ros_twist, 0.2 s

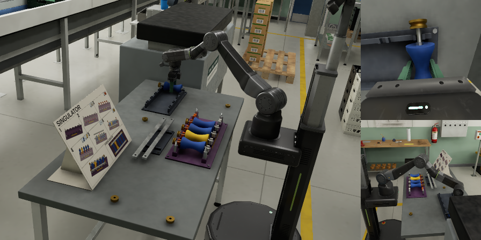R 666 -356 30, 0 0 -100, 0 -100 0, 45. Base. Camera 82 1790 916, 21 -87 -44, -96 -28 9

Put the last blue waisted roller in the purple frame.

twist: {linear: {x: 0.000, y: 0.000, z: 0.000}, angular: {x: 0.00, y: 0.00, z: 0.00}}
gripper: {position: 0.005}
cmd_vel: {linear: {x: 0.000, y: 0.000}, angular: {z: 0.00}}
